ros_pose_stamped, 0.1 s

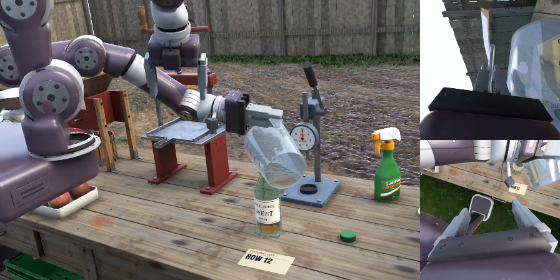R 294 -291 468, 26 25 -93, 46 -88 -11, 94. L 491 -418 357, 22 -96 -15, 21 20 -96, 14. Camera -445 -890 678, 77 55 -32, 55 -83 -11
right_pose: {position: {x: 0.2937, y: -0.2913, z: 0.4678}, orientation: {x: -0.957, y: -0.225, z: -0.158, w: 0.094}}
right_gripper: {position: 0.0940}
left_pose: {position: {x: 0.4906, y: -0.4184, z: 0.3568}, orientation: {x: 0.009, y: 0.759, z: -0.633, w: 0.154}}
left_gripper: {position: 0.0136}

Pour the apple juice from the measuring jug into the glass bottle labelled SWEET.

right_pose: {position: {x: 0.2935, y: -0.2914, z: 0.4678}, orientation: {x: -0.957, y: -0.226, z: -0.158, w: 0.093}}
left_pose: {position: {x: 0.4914, y: -0.4172, z: 0.3579}, orientation: {x: 0.003, y: 0.758, z: -0.633, w: 0.154}}
left_gripper: {position: 0.0000}
